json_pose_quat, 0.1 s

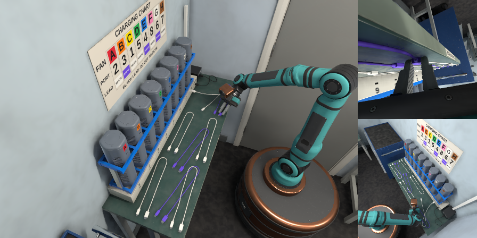R 558 -20 795, 17 79 -59, -98 22 0, 15. Camera 308 947 1833, 33 -57 -75, -87 -50 0
{"arm": {"position": [0.558, -0.020, 0.795], "rotation": [0.353, -0.558, 0.695, 0.284], "gripper": 0.015}}

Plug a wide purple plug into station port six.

{"arm": {"position": [0.557, -0.010, 0.814], "rotation": [0.359, -0.542, 0.708, 0.277], "gripper": 0.000}}
